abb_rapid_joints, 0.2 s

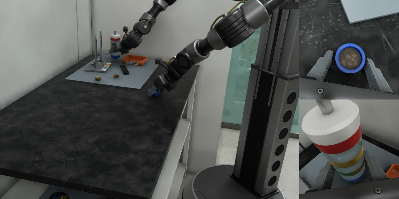R joints 7 60 -51 73 2 -72 -49, 344 -751 849, 8 -86 -50, -100 -9 0, 53. L joints 52 -12 -121 61 -11 -17 -104, 398 -218 797, 16 -63 -76, -97 -26 0, 62. Torso joints 900. Base. Camera 1145 935 1348, -49 -78 -39, -86 51 4
T_ROB_R: MoveAbsJ [7.1,60.4,-51.3,73.2,1.5,-71.9,-48.8], vmax, fine, tool0;
T_ROB_R: g_MoveTo 53.2;
T_ROB_L: MoveAbsJ [52.2,-12.1,-120.9,60.6,-10.8,-17.0,-104.1], vmax, fine, tool0;
T_ROB_L: g_MoveTo 62.0;
Set_torso [900.1];
Set_base [0.0,0.0,0.0];

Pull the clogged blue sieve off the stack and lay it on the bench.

T_ROB_R: MoveAbsJ [6.4,61.6,-50.7,75.6,1.1,-72.8,-48.7], vmax, fine, tool0;
T_ROB_R: g_MoveTo 44.8;
T_ROB_L: MoveAbsJ [53.1,-11.2,-120.6,63.2,-11.2,-18.3,-103.7], vmax, fine, tool0;
T_ROB_L: g_MoveTo 68.0;
